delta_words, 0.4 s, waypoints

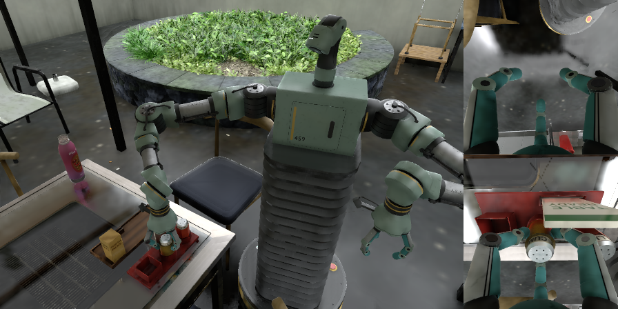R -224 842 689, 0 100 0, 90 0 44, 42, tips 0 -29 146, 24 13 146, -26 15 146. L 406 705 561, 0 100 0, 14 0 99, 70, tips 0 44 147, 37 -21 146, -37 -21 147. Base. Camera 1660, 0 57 82, 100 1 0

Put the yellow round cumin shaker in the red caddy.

R up 7 tipaway 0 open 4t500497500i502501500m498501500 L right 0 close 1t500500500i500500500m500500500 B500500500
